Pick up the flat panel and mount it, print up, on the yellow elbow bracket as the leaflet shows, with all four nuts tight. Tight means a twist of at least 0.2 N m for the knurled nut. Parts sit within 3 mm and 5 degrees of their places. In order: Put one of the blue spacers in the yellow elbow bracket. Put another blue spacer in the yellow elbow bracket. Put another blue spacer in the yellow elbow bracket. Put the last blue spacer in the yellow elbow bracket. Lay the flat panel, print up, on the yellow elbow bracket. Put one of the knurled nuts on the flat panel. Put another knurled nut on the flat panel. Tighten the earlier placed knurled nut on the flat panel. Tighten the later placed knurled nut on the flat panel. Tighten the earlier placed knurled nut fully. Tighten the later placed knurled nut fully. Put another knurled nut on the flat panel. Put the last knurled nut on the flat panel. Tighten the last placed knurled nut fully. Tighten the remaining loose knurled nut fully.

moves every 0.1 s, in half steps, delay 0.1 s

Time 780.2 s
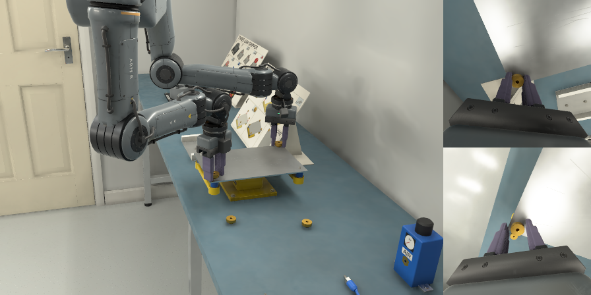C524 R498652542500600500555500583037e451589466 L550652600500600500405500532024e460589594

R500500500500394500500 L498502500500606500500
R498500500500396500500 L498502500500608500500
R498500500500396500500 L498502500500608500500
R498500500500394502500 L498502500500608500500
R500500500500394502500 L498502500500608500500
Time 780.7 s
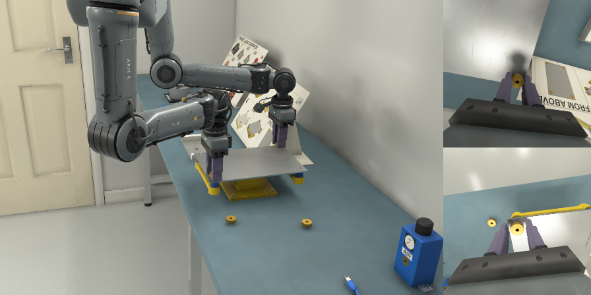C524 R498652542500600500448500585037e450589465 L550652600500600500489500599024e460589595

R500500500500394500500 L498502500500608500500
R500500500500394500500 L498502500500606500500
R500500502500394500500 L498502502500606500500
R500500502500394500500 L498502502500608500500e522498513
R500500500500394500500 L498502502500606500500
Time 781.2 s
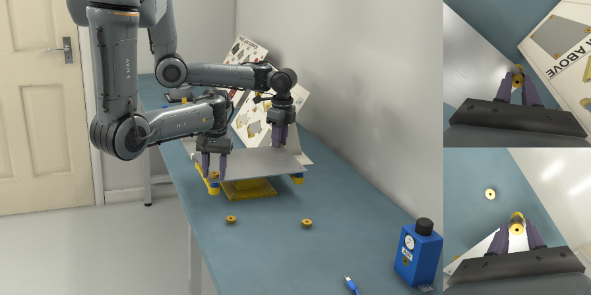C524 R498652542500600500400500498037e451589468 L550652600500600500580500561024e464589596

R498500500500396500500 L498502502502606500500
R498500500500396500500e516500526 L498502502502608500500
R500500500500394500500 L498502502500606500500
R500500500498394500500 L498502502500606500500e515496518
R498502500498394500500e504500512 L498502502500608500500e504498512
